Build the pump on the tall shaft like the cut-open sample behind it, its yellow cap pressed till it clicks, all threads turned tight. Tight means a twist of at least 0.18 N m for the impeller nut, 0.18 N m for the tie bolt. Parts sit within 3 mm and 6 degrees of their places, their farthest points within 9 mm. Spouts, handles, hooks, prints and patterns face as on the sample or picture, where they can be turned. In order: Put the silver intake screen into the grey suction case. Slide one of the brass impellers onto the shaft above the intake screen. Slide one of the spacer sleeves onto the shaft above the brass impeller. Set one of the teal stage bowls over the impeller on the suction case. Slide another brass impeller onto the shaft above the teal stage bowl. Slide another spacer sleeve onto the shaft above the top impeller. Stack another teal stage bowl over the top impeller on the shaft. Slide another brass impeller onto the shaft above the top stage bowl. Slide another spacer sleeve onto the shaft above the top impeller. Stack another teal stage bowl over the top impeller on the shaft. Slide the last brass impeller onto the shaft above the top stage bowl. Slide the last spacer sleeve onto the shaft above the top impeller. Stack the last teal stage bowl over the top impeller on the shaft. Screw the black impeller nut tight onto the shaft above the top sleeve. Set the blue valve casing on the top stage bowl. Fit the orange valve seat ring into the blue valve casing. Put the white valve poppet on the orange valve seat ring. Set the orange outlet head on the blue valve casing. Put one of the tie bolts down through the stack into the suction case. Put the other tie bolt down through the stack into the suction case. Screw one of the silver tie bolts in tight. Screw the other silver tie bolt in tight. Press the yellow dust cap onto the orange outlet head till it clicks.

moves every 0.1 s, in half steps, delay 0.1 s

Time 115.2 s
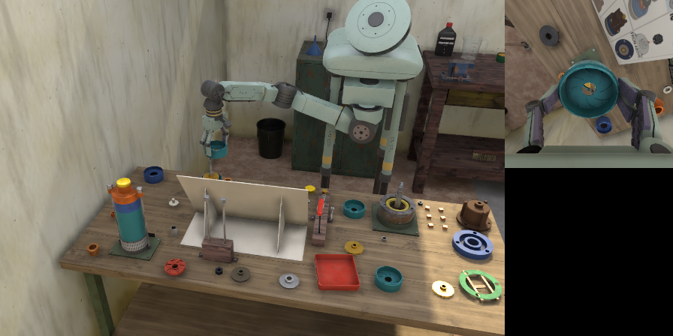C532 R461721644501600500433500425091e534686690

R470508511
R490500502
hold
hold
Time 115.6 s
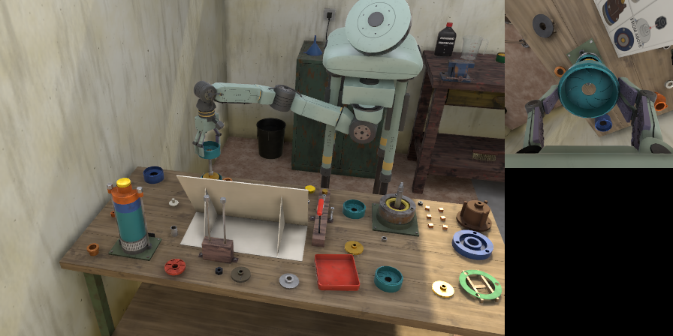C532 R457723645500600500433500426091e533686687

hold
hold
R500520500
R500548500
R500574500
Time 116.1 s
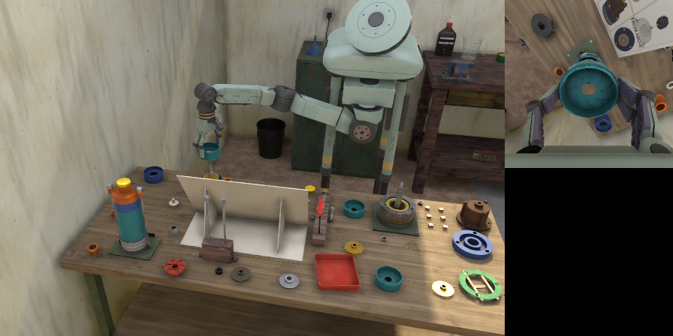C532 R457726645500600500433500426091e533687687

R503580500
R502580501
R500570500
R501556498
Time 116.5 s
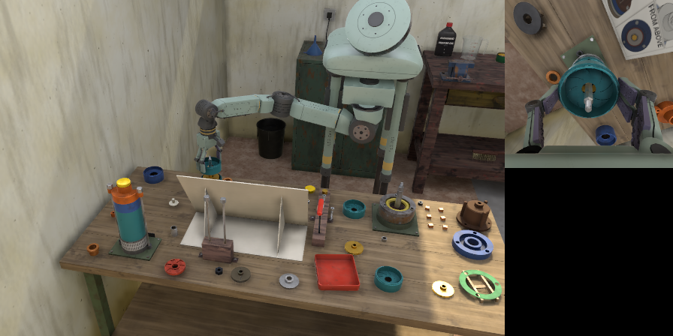C532 R457744645500600500433500426091e533696692

R502540501
R502524501
R500514500
R500506500
